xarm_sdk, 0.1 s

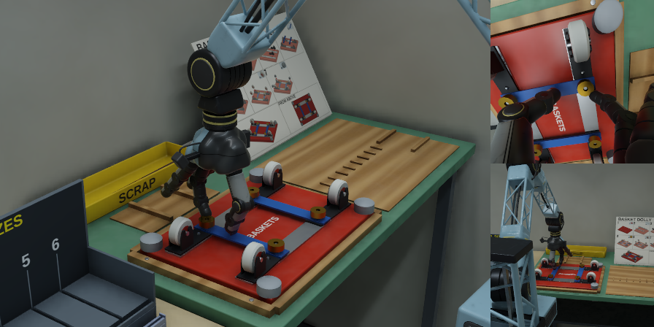R 699 82 61, 0 0 -100, 99 -14 0, 50, tips 0 -32 176, 30 125 157, 0 41 179, -30 124 158. Base. Camera -118 961 695, 60 -69 -40, -76 -66 1
arm.set_servo_cartesian([698.6, 81.6, 61.4, 179.8, 0.0, 81.8])
arm.set_gripper_position(278)
arm.move_thumb(0.0, -32.2, 175.5)
arm.move_index(30.3, 124.6, 157.2)
arm.move_middle(0.0, 40.8, 179.3)
arm.move_ring(-30.3, 123.6, 158.1)
base.move(0.0, 0.0, 0.0)

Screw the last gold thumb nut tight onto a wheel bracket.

arm.set_servo_cartesian([719.1, 70.5, 60.2, 180.1, 0.1, 81.5])
arm.set_gripper_position(212)
arm.move_thumb(0.0, -33.1, 175.5)
arm.move_index(30.3, 124.7, 157.1)
arm.move_middle(0.0, 27.8, 177.3)
arm.move_ring(-30.3, 125.7, 156.0)
base.move(-0.4, 0.0, 0.0)
